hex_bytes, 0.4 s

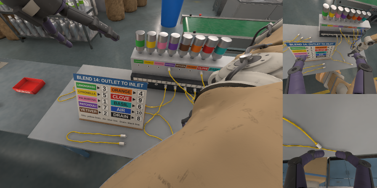R 268 620 221, -15 91 -38, 93 0 -37, 26, tips 0 -21 130, 0 21 131. L -135 149 288, 33 82 48, 94 -25 -22, 126, tips 0 75 146, 0 -74 147. Base. Head -45 52. Camera 703, 0 79 61, 100 0 0

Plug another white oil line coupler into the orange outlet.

65697F8FF5827B728ECB18008008008008008008017FC802800800800000800800800800800800800800800800800
